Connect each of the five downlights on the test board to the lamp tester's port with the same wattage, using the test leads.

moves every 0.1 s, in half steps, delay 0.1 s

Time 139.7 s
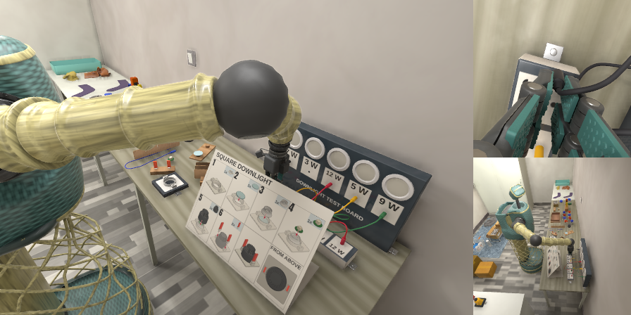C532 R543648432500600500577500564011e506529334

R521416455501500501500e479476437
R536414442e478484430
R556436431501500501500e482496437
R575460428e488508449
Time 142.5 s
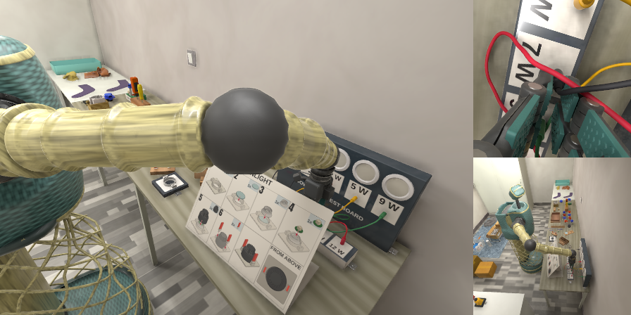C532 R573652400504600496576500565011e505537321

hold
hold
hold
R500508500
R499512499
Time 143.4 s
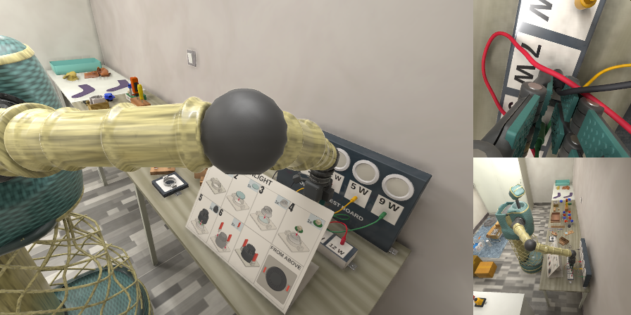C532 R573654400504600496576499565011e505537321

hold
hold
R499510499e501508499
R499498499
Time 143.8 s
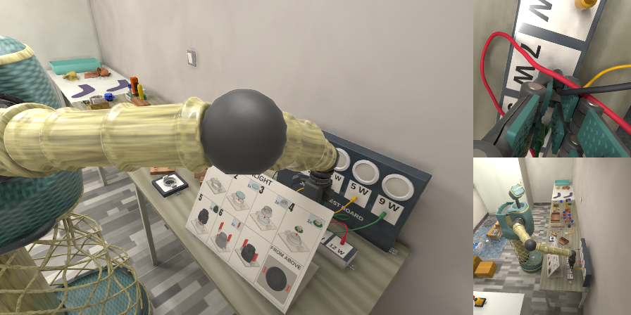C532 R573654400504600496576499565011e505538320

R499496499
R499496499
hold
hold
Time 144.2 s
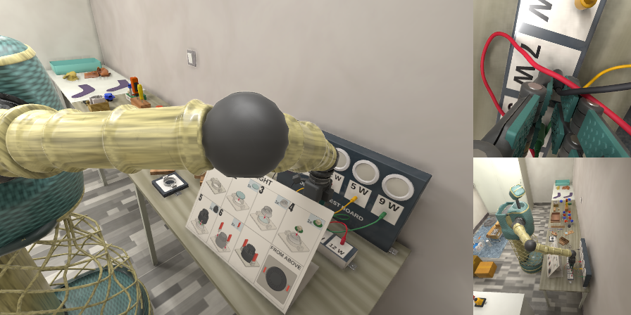C532 R573654400504600496576499565011e505538320

R499498501500500500500
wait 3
R499498499500500500515
hold
hold
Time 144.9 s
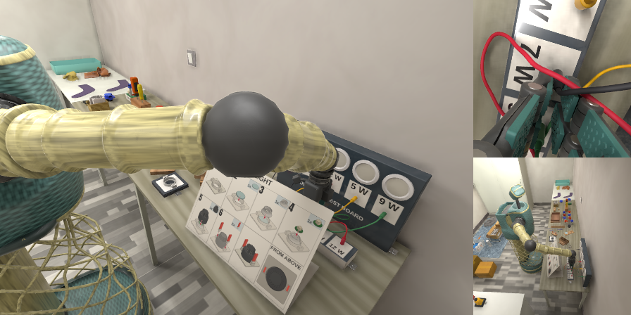C532 R573654400504600496576499565016e505538320

hold
hold
hold
hold
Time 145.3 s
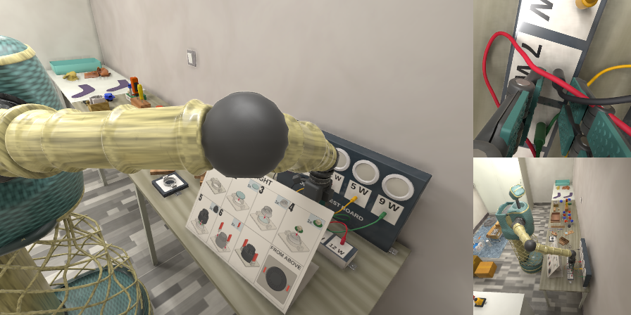C532 R573654399504600496576499565026e505538320

hold
R497498503499500501500
hold
hold
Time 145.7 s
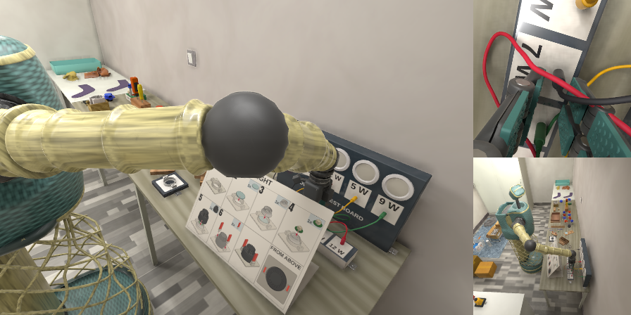C532 R573654400504600496576500565026e505538321

R499500501
hold
hold
R500488497
R503474492499500499497
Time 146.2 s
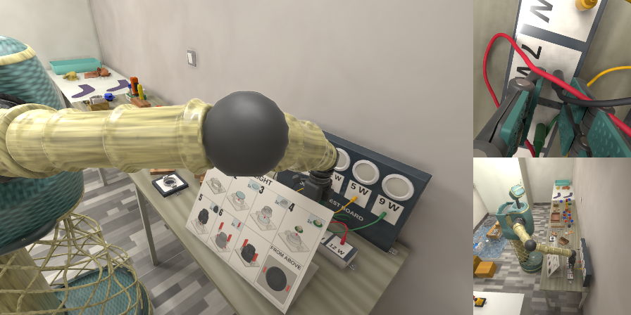C532 R573653399504600495576500565026e505537320

R505454487
R503438486
R502420490e484476471
R500406494e483472473
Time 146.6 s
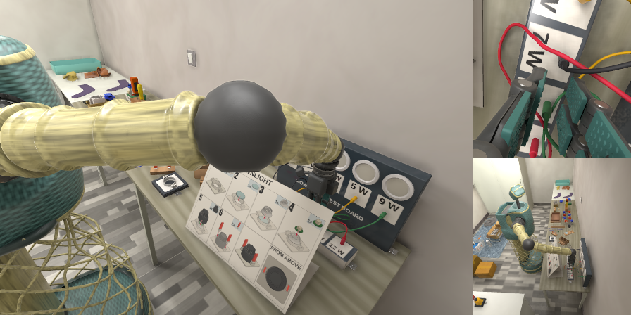C532 R574640397504600495576500565023e502532315

R499406499e484468480
R499412501e486472485
R499434501e490478493
R500458500
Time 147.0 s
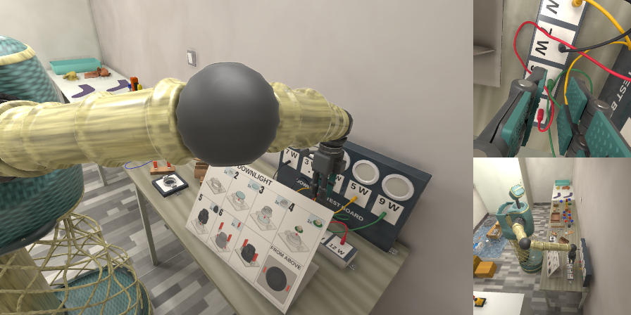C532 R574622397504600495576500565023e499526312

R500480500
R499494501
R499498501
hold
R499498501500500500503
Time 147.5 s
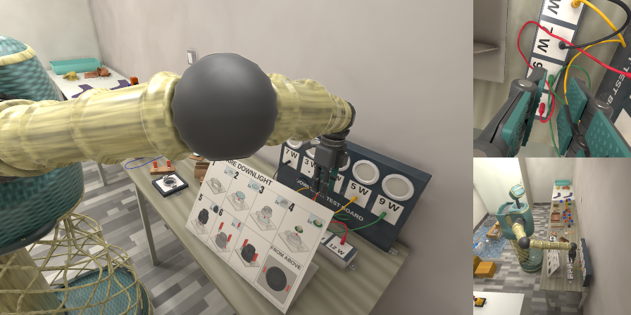C532 R574619396504600495576500565023e499525312

R491500511501502499500
R481500526504506499506
R462498550506512497500
R445498573507518496504e502486520
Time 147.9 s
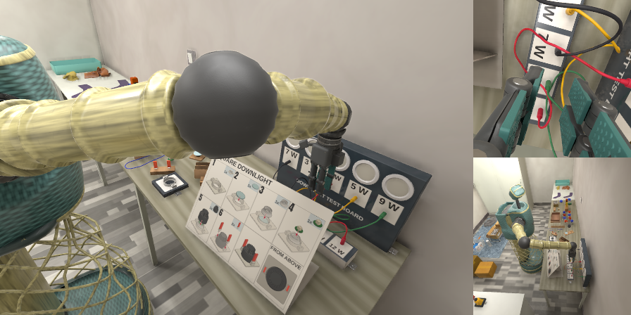C532 R570620402505600498579497561029e499524313

R433498590509522495500e503484527
R426500597510526496504e505480534
R423500599513526496500e504478540
R420500602513526496504e504476545
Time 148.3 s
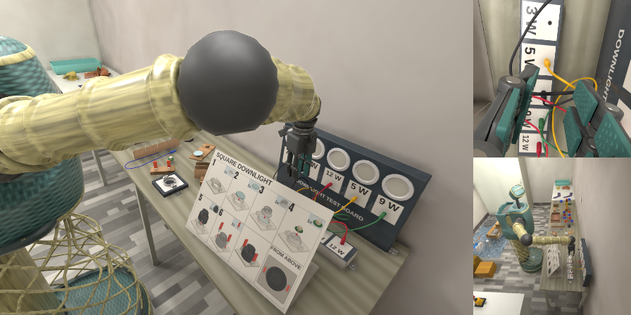C532 R555620423509600504589490545037e500519320

R419500601513528496500e504476551
R416500598514528498500e502474552
R412502593514526498500e501474554
R406502590514526498503e499472558
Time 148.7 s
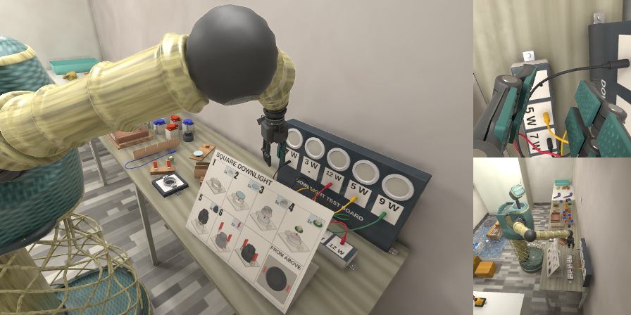C532 R536620444513598512596484524041e500513333

R404502584516526499500e497472558
R400504580516526499500e495472562
R397504574514526500500e494472563
R394504571514526500500e491470569
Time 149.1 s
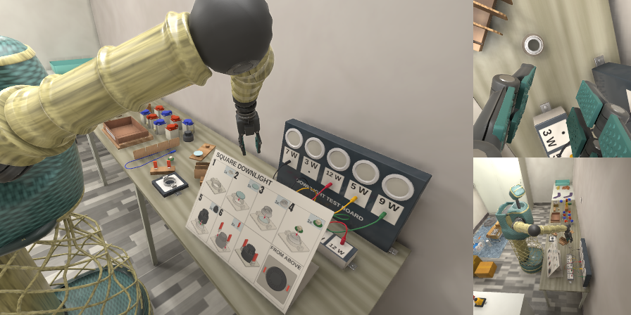C532 R515621462517597519598482503044e499507347

R394506571514526500500e489472576
R393506570514526503500e487476580
R392508569513526505500e486480587
R393510567508526506500e484486594
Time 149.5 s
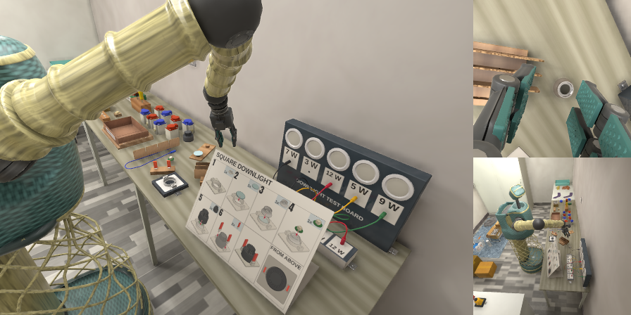C532 R491622478520595525597484482044e496501365

R392512569505526509500e481492600
R393514567502526511500e477496604
R393514567500528511500e474500607
R392516569498528513500e471506609
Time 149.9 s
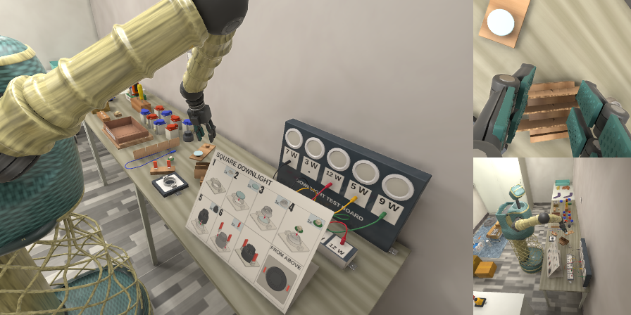C532 R468625492519596523592491462044e490499388

R392518569495528515500e468514609
R394518566491526517500e465520606
R394520566490526515500e462528606
R393522567488528514500e460532606
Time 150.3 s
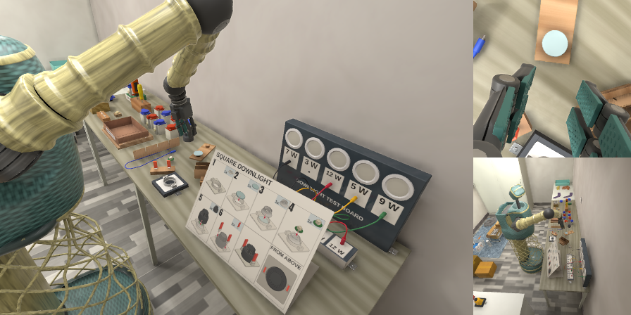C532 R444629507512598514583498444044e482503413

R399534562488526514500e458540602
R408548556490522512500e460548595
R431564543493516510500e468554580
R454576530496510504500e475554564
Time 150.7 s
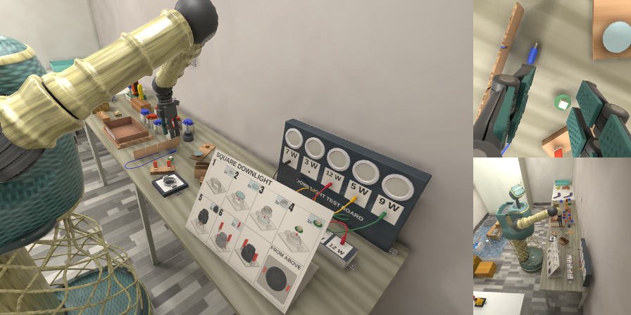C532 R425639520504600504572500431044e473513434

R474568516499504501500e486546543
R487550507
R496524501
R500508500
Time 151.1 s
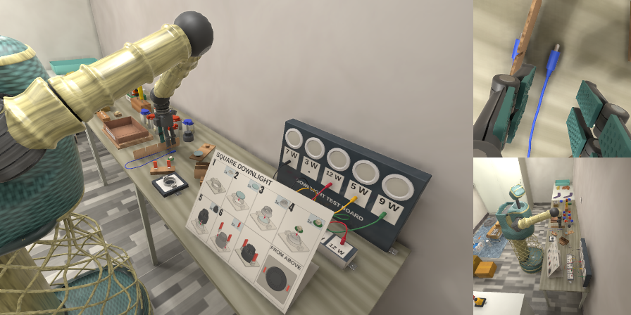C532 R421650522504600503571499429044e471521441

hold
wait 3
R500500497
hold
R501500499
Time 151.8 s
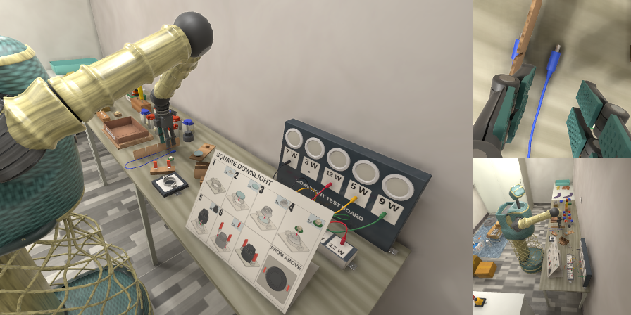C532 R421651522504600503571500430044e471520440

hold
hold
R499516501504502504489
R497536503507502507475
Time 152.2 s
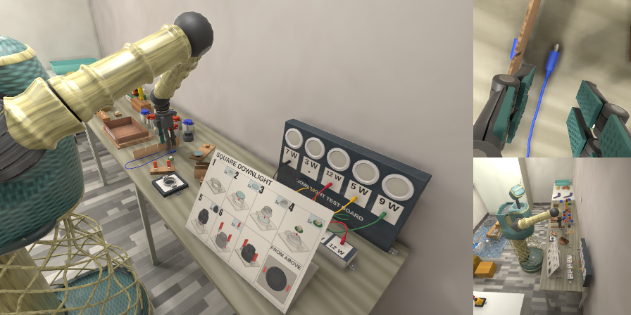C532 R421652522503600504571501429043e471521440

R497554506508500509500e517544503
R497562506508500509500e517552506
R497550503e508536506
R499532501e501520507
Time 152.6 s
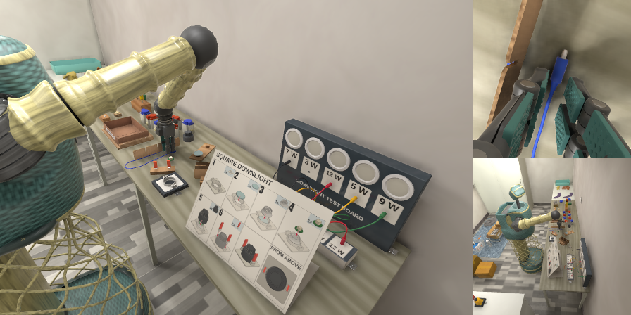C532 R421664523497600509570508429019e474530441

R499516501e500512506
R500510500
hold
hold
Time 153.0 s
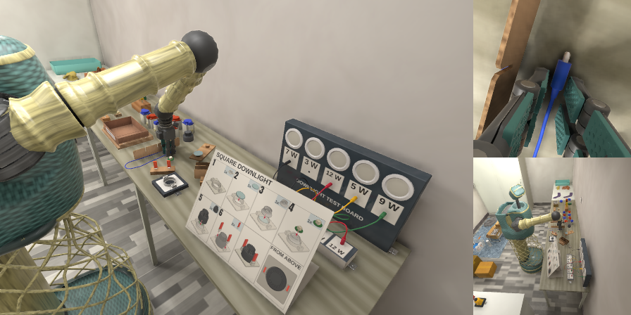C532 R420666523497600509570508429019e474532442

R500500497
R499498496500500500481
hold
hold
hold
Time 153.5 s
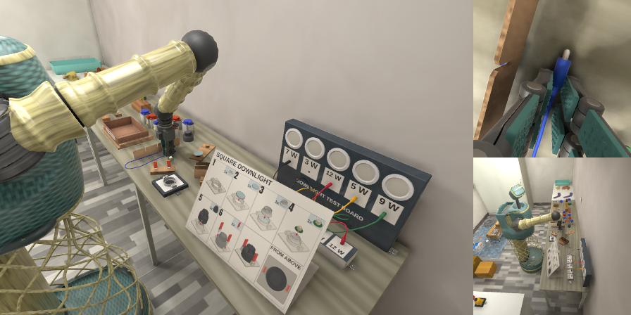C532 R420666522497600509570508429011e474532442

hold
hold
R500482500
R499462499501502499500
R489434497504502499500e499452479
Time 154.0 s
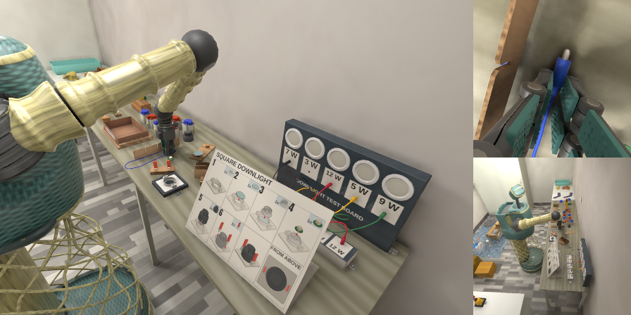C532 R420663522497600509570508429011e474528441

R472414493506500500500e497438473
R454396489511500500500e485420473
R437388485516502499500e474406472
R427386483517502498500e466404472
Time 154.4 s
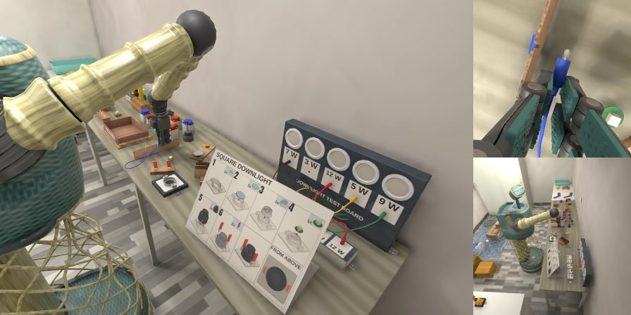C532 R413643521498599517569513429011e471511435

R428386485518502499500e463408469
R437382488518502499500e467412462
R449376495517502498500e472418455
R469372507514502498500e480430450
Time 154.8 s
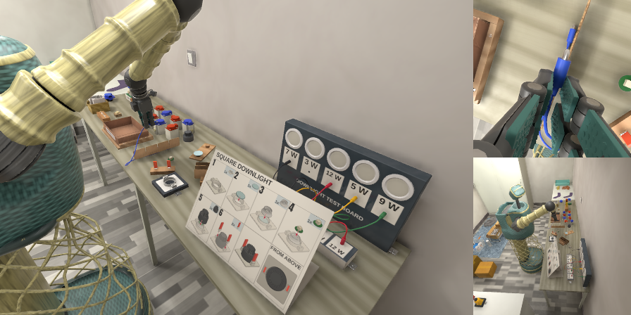C532 R398617518500595530568522431011e463491427

R489370518510500499500e492444445
R515370530508500500500e505460444
R536374538507502499500e512474448
R542376542503502497500e511480457
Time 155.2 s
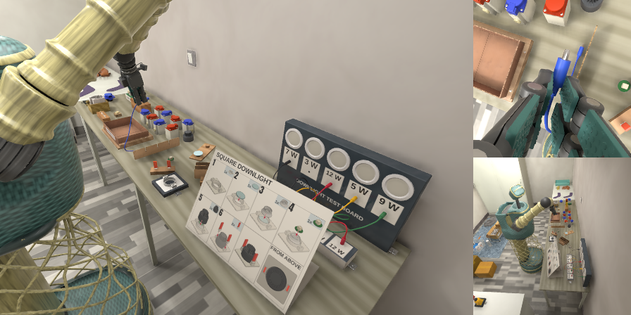C532 R398589522502592538568527432011e463481415

R540380540502502496500e507484466
R537382539e502484473
R537382537503502497500e498482477
R543380531503502497500e498482477
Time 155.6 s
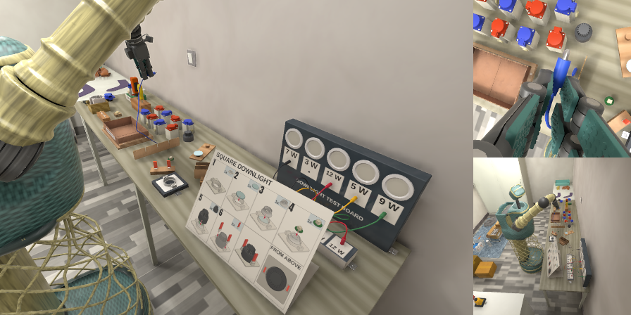C532 R407562530504592539568526431011e464478409

R550378527502502496500e498484477
R563372521e502488473
R573370514501502499500e504490469
R581374504501502499500e504488469
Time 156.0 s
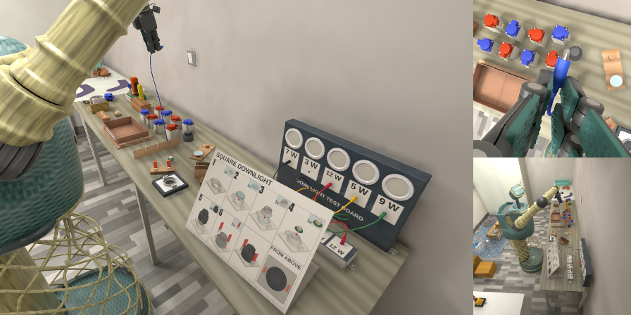C532 R419535535506592540567525430011e464475403

R582384500502502496500e502488473
R584420496499504493500e505494479
R584460493497504491500e509500480
R594486486497502491500e519504474
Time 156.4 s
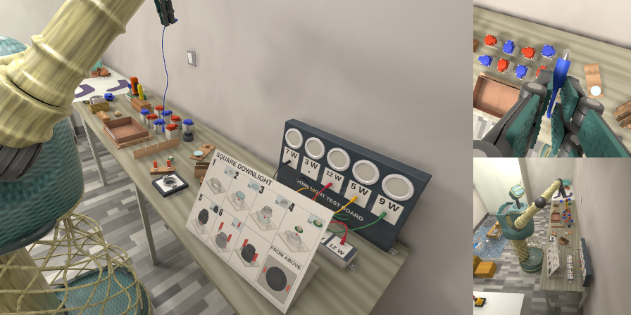C532 R437514534510591539567523429011e466474398

R604496477497502491500e527510467
R616498469499504490500e531514463
R626498465499504490500e533518459
R630498463497502491500e533518459
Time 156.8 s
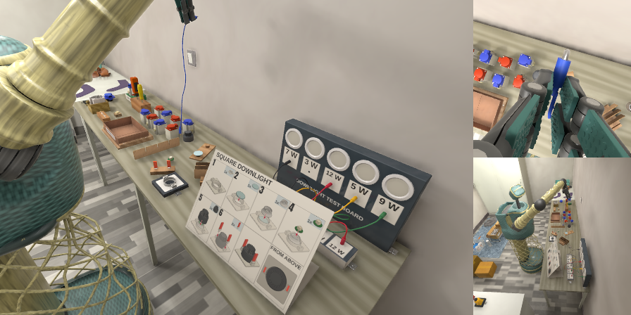C532 R461512529517591538566518427011e473477389

R627498463496502490500e530518461
R619498463498504489500e525514465
R607500465499504490500e522514468
R595508466497502491500e519514471
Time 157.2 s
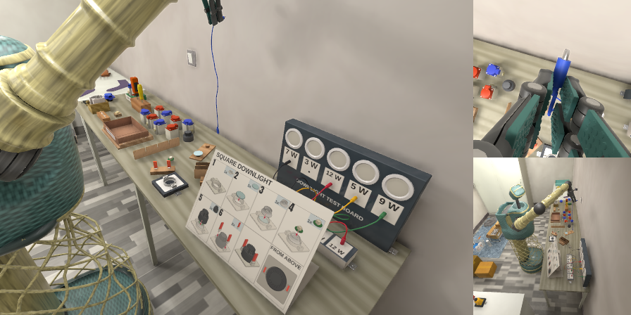C532 R489512520523590536566512426011e479481381

R585522467497502491500e519516471
R573552464497502491500e527524464
R567580457499502493500e535532456
R558602451499502496500e539540448
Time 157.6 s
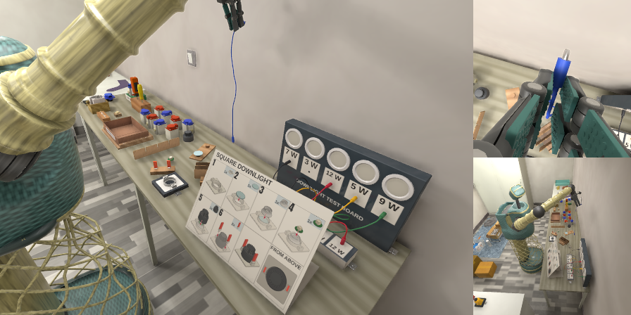C532 R506521512529590534565507425011e485486373

R551610444e540544443
R540606443e534540443
R530600442497500500500e529538446
R523594440496500498500e524536447
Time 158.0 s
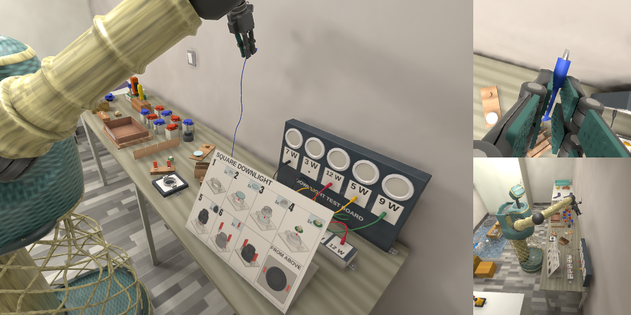C532 R517544500531589533565506424011e493495361

R520586440496502498500e522532447
R522584433e519532444
R521582426496500501500e516534438
R520580419493500504500e515536437
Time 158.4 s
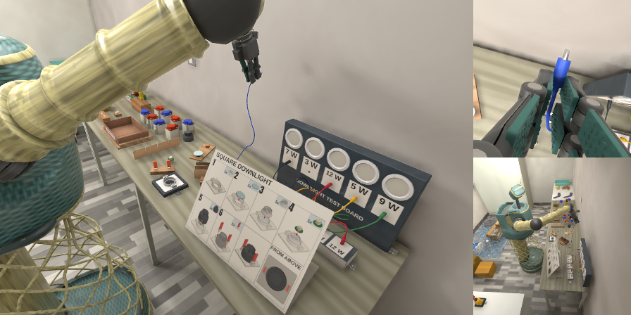C532 R522564486532590531565503424011e497502348

R523578416490502504500e513538438
R530578415491502505500e512540437
R538574415490500507500e510542441
R547574412490500507500e509544442
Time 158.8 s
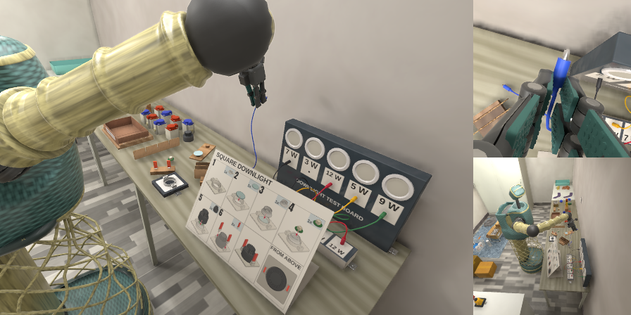C532 R528581468529592525564501423011e500511334

R554574414490500507500e506542445
R554574417490502507500e505542449
R554574417490502507500e504542452
R554574417491500505500e503542453
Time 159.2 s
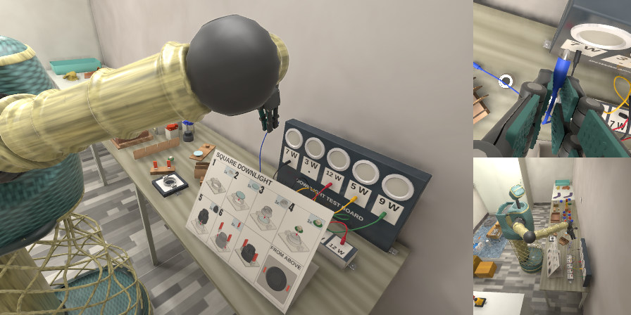C532 R540598449524596518564499423011e501521323

R554574420491500505500e501538460
R552576430491502505500e504540472
R551572444491500508500e507536488
R545572463493500510500e511532506
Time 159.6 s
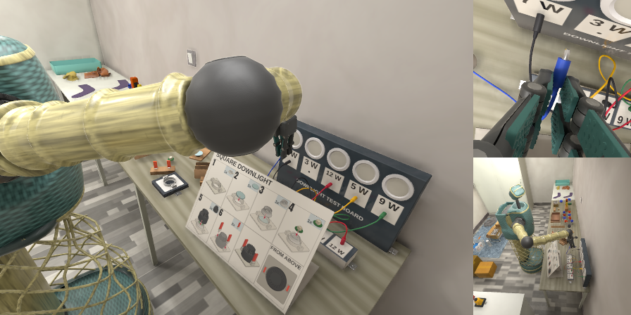C532 R551615432519598512564497423011e502530316

R542572480495500510500e515530522
R540568496495500510500e516530529
R538558506497500508500e517528536
R531536512498500504500e514518536
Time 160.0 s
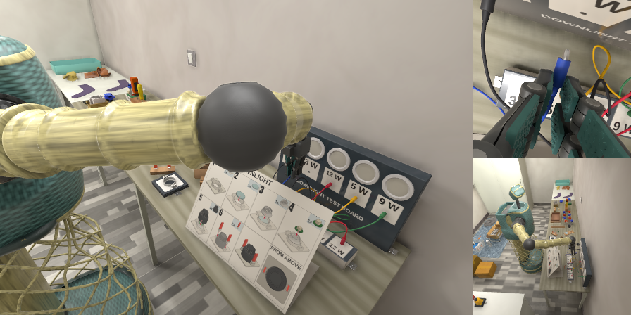C532 R561630428510599508564500423011e506536323

R524514516499500501500e509510527
R512500510e505504517
hold
hold
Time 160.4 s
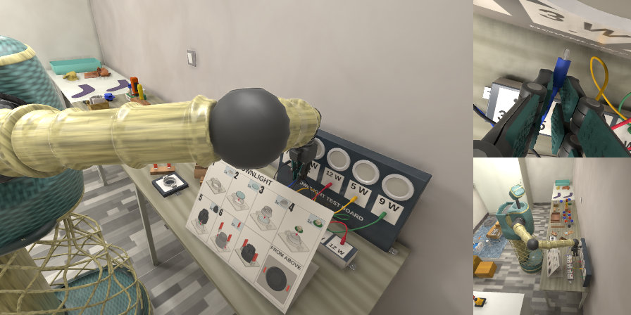C532 R566634430509599507564500423011e507538327

R499498501
hold
hold
R497498503
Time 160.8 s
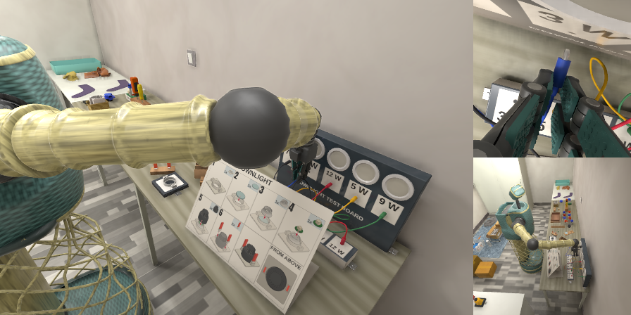C532 R566634430509599507564500423011e507538327

R497498503
hold
hold
R507500507
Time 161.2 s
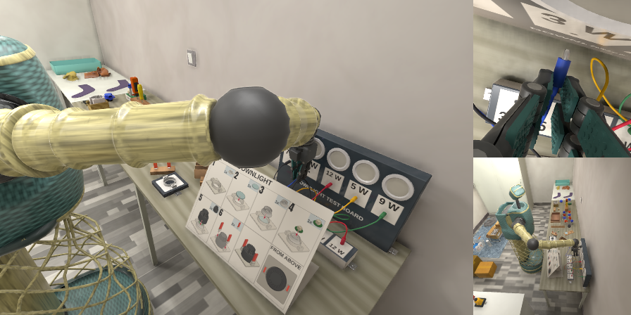C532 R565634430509599507564500423011e507538327

R517502512500498500500
R515502513
R511500509
R507498507
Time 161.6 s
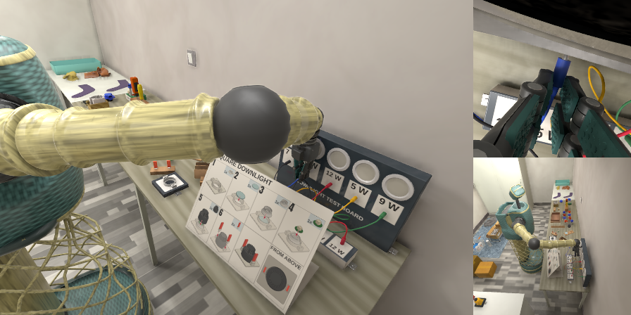C532 R568634433508599507565500424011e508538330

R507496507503500497500
R505496506506500492500
R503496503510500488500
R500494503512500486500
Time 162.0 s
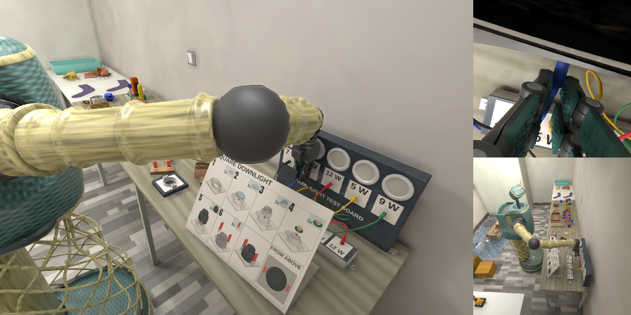C532 R569634433513599510565500424011e507538328

R500490503512500486500
R500488503
R500490503504500496500
hold
